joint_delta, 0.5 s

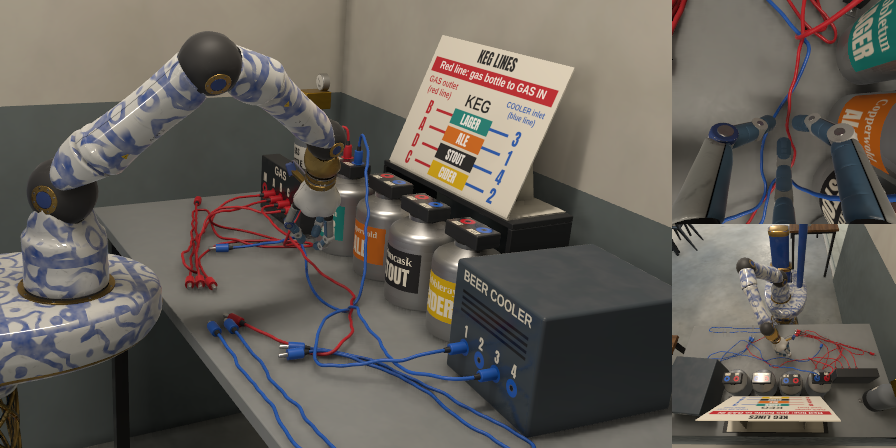R joints 45 43 54 103 -16 41 27, 552 53 868, 13 39 -91, 95 -31 0, 23, tips 0 -19 147, 17 9 147, -17 10 146. Torso joints 466. Base. Camera -202 -1406 1478, 46 83 -33, 88 -46 6

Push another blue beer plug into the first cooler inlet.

R475535460512480448502500t500500500i500500500m500500500 B500500500
